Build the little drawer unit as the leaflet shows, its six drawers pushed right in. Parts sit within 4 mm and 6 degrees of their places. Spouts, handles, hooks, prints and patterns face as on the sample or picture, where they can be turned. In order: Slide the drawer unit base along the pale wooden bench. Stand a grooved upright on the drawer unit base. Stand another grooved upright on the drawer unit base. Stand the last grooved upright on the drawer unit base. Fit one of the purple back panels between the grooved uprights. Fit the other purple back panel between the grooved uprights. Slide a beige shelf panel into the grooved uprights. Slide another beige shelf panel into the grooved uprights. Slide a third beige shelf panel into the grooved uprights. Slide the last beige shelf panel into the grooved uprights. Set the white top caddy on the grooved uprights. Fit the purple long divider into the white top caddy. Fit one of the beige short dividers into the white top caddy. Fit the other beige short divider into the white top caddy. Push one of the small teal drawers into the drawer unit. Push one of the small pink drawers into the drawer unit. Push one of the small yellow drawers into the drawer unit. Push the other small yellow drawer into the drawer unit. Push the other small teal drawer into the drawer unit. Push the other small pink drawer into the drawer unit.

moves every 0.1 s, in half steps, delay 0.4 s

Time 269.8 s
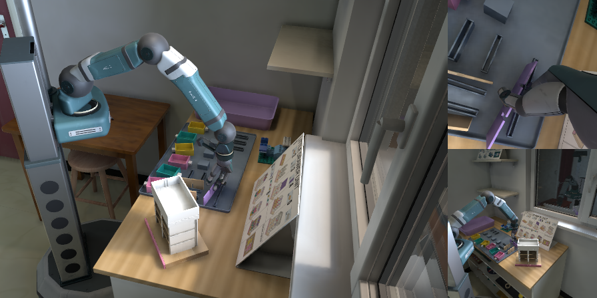C534 R500727517469581450548559565000t554550614i520547622m506540564e447604538

Rt494501501
Rt494501501
Rt494501501
Rt494502500
Rt494502500i501501500
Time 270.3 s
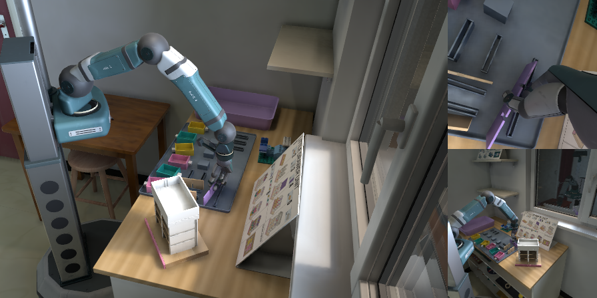C534 R500727517469581450548559565000t544552616i520547622m506540564e446604538

Rt494503499i501502500
Rt494504499
hold
R500498500t495502500
R500484500
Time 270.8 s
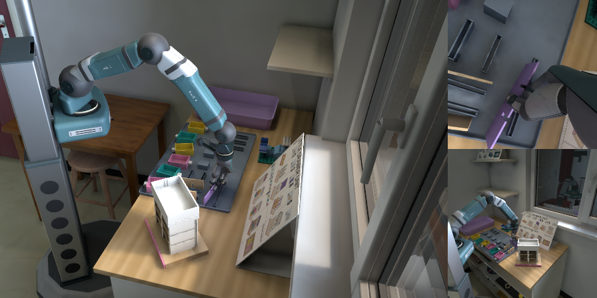C534 R500727517469581450548559565000t537553617i520548622m506540564e446604538

R498464496500498500500
R487434479500490500500
R477410460499480503500
R469394446499472503500
R465388437498468501500
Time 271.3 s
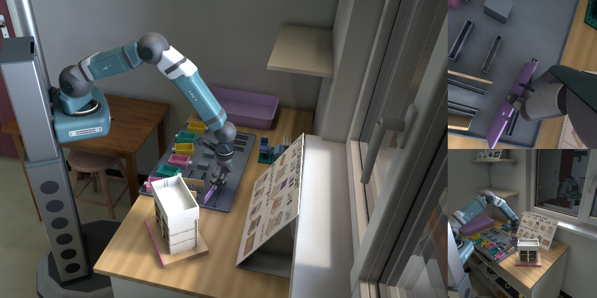C534 R500726517469581450548559565000t537554616i521550622m506540564e446603538

R464384435498466501500
R464384435499468503500
R468396439499472503500
R472416447499476503500
R475444456499478503500
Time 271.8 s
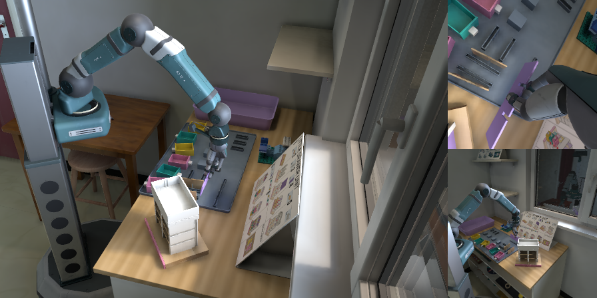C534 R494702506479580444534560572000t537555616i521550622m506540564e434587536

R478468457498480501500
R469486441498472501500
R456494421499464503500
R450498410499460503500
R454502415498462501500
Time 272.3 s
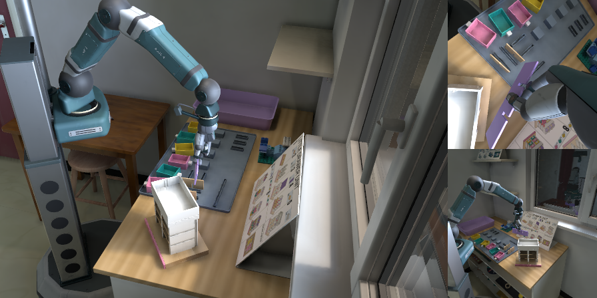C534 R487678491493579439514561578000t537555616i521550622m506540564e420576534

R467508440498472501500
R482510466500484500500
R492508486
R498504494500498500500
hold
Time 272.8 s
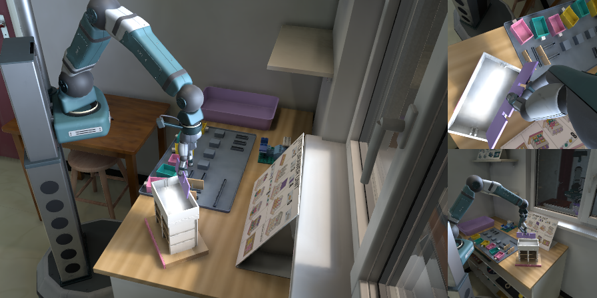C534 R477676471512579439489562578000t537555616i521550622m506540564e415575527

hold
R498502501
R496504500501500502500
R496506500
R497508499
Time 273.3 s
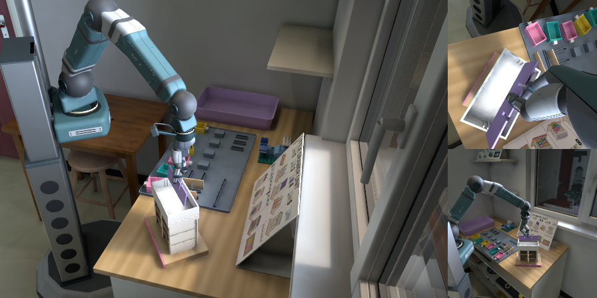C534 R475678467516578440483562577000t537555616i521550622m506540564e414576525

R497508499
R498508501500498500500
R500510500
R500510500500500500500
R499506503
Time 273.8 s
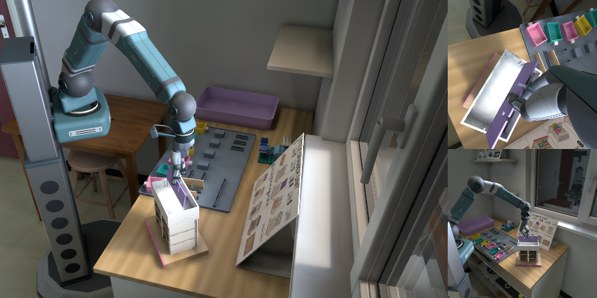C534 R474679467515579440482561577000t537555616i521550622m506540564e414576525

hold
R499504503
R498508501
R497510499
R497508499
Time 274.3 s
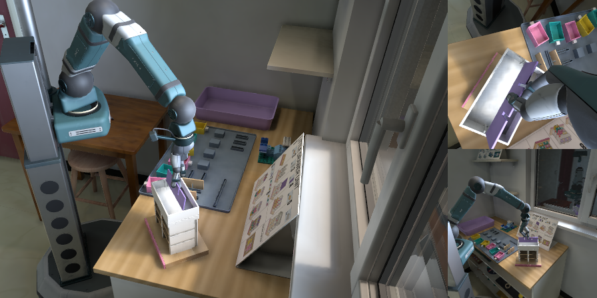C534 R474682467516579441482561577000t537555616i521550622m506540564e415577524

R500506500
hold
hold
hold
R497504499501498502500
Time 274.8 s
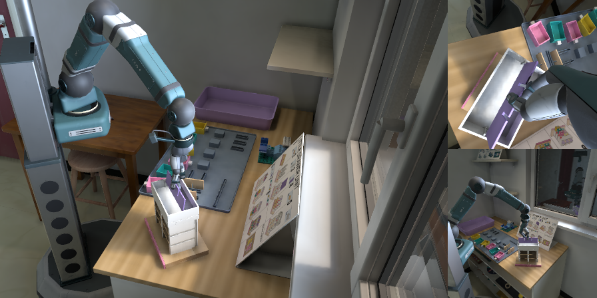C534 R473683467516579441482562577000t537554616i521549622m506540564e415577524

R497510497502496504500
R496516495503494503500
R496520495
R497518497501496502500t497501500
R497516497501496502500
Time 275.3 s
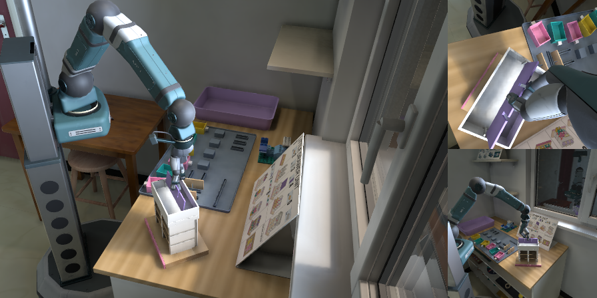C534 R473684466516579441481561577000t537554616i521549622m506540564e416578523

hold
hold
R500500500500500500500
hold
hold
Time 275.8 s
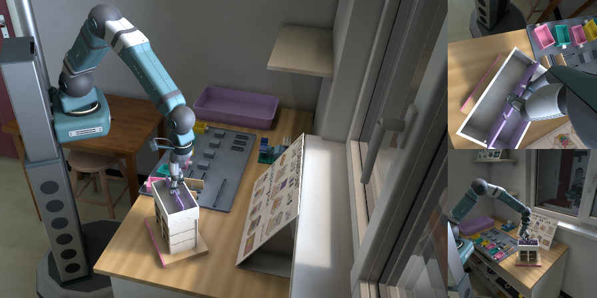C534 R472689466516581443476559577000t538554616i521549621m506540564e417580521

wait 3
Rt504491504
Rt504489504
Rt504489504
Rt504493502
Rt505501498
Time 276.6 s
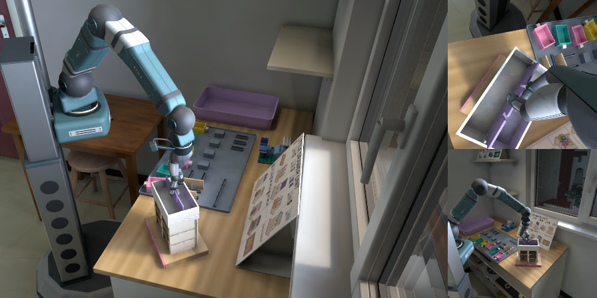C534 R472689466516581443476559577000t538554616i521549621m506540564e417580521

Rt505505497
Rt505506496
Rt505504497
Rt505502497
Rt505501498
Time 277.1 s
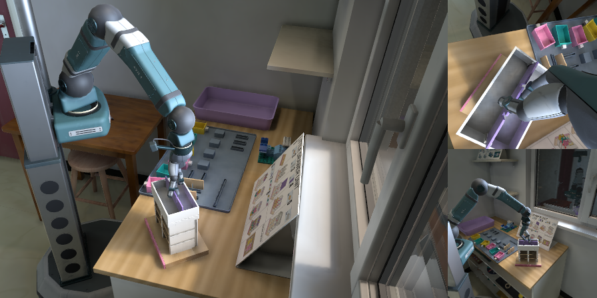C534 R472689466516581443476559577000t545543620i521549622m506540564e417580521

Rt504501498
hold
R500498500
R503488501
R505474502
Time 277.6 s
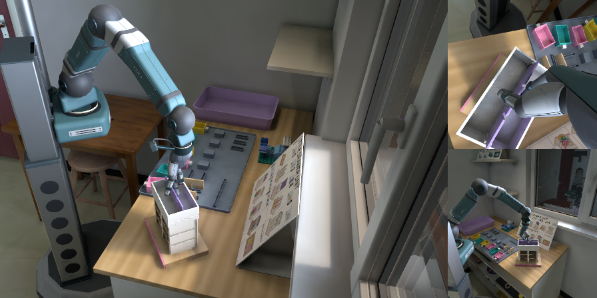C534 R472689466516581443476559577000t553549615i521549622m506540564e417580521

R504462505500502500500t499500501
R502458510500508500500t496500502
R506474530499528498500t495500502
R506498552497552499500t495500502
R509510570497570499500
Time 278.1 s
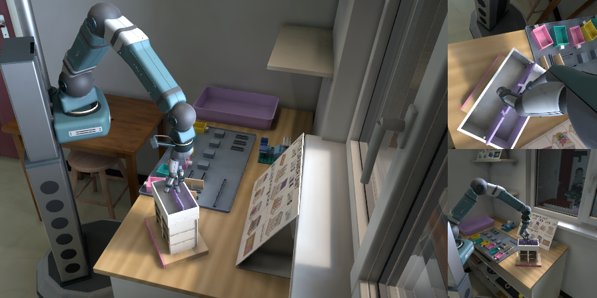C534 R473685466516581443476559577000t556549614i521549622m506540564e417579522

R511512580498582496500
R510516582498588496500t499500500
R509526580500590496500t499500500
R509542579500590494500
R508560577501590493500
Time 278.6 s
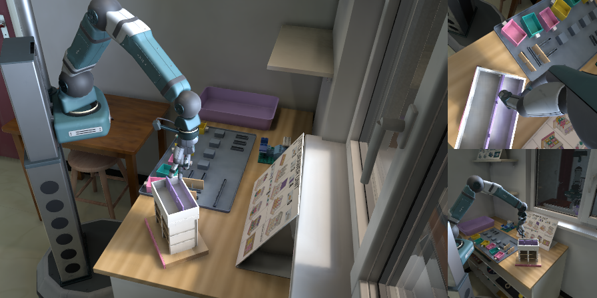C534 R474682478493580440510560579000t550549617i521549622m506540564e416576528

R507572575502590495500
R507582575504590494500
R505584574503588492500
R501582571503588492500
R501574565504580494500
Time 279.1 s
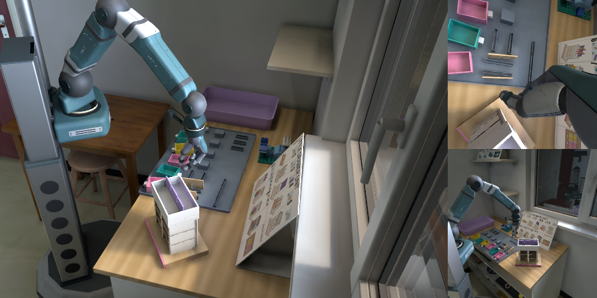C534 R474693500454581463568558545000t548549617i521549622m506540564e420576534

R503564555504566494500
R502546540502546495500
R499526524503530497500
R500512511
R500504504500504500500
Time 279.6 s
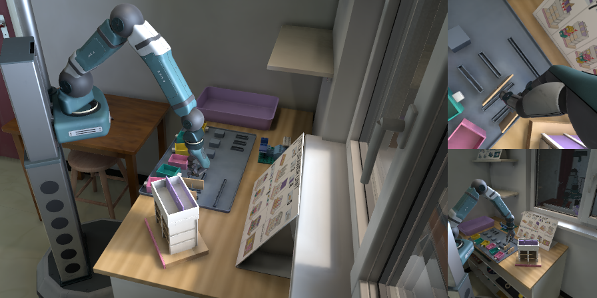C534 R475714520447584507583554486000t548549617i521549622m506540564e429582535

hold
hold
R501506497
R503516497501500502500
R504526498502500504500
